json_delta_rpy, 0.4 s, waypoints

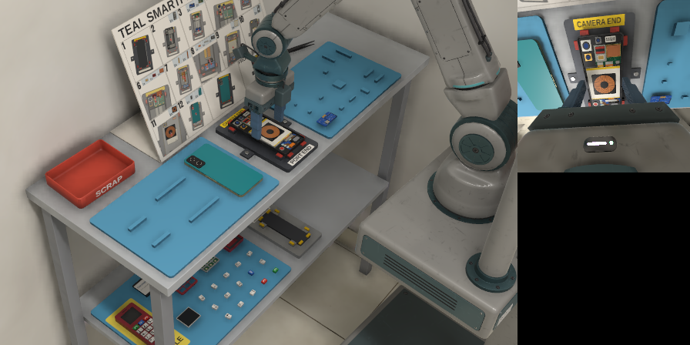R 486 126 45, -1 1 -100, 7 -100 -1, 68. Base. Camera -348 1124 1134, 47 -55 -69, -74 -67 4

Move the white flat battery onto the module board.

{"arm": {"position": {"x": -0.1, "y": -0.8, "z": -9.5}, "rotation": {"roll": -0.4, "pitch": 0.4, "yaw": 0.0}}, "base": {"forward": -0.2, "left": 0.0, "turn_left": 0.0}}
